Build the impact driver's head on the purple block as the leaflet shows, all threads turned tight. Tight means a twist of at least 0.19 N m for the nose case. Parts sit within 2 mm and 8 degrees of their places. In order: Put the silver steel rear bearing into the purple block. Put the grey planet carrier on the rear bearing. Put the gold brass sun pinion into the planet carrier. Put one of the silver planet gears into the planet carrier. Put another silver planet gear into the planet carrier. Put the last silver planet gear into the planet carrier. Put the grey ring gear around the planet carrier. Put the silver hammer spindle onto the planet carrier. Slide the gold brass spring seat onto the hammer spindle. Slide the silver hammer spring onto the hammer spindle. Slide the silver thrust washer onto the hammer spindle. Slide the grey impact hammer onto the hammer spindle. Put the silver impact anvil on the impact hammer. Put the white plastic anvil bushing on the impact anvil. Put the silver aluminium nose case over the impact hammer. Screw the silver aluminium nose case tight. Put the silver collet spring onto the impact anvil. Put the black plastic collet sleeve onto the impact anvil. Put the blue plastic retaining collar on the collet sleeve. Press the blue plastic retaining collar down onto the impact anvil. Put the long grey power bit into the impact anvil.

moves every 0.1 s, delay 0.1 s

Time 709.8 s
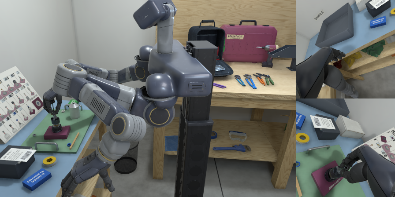C525 R388639508497600497418496443000t515539624i524554625m506554625r490543556l478542551e453621582 L463629374500600500600500509096t515512623i521394624m504394625r487393622l472396602e441567428

hold
Rt501505498i499496499m500498499
R501499500500499500500t500501500i500501500m500501500
Rt500499500i500502500m500502500
Rt500497500i500503500m500503500
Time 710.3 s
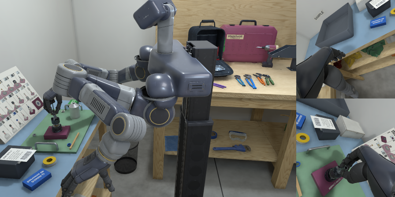C525 R388639508497600497419496442002t515537624i524555626m506555625r490543556l478542551e454621582 L463629374500600500600500509096t515512623i521394624m504394625r487393622l472396602e441567428

Rt500496500i500503500m500504500
Rt500492500i500509500m500508500r500499502l500499501
Rt500494500m500508500r501497503l500499503
Ri500506500m500505500r500498506
Ri500501500r500499504l501499506
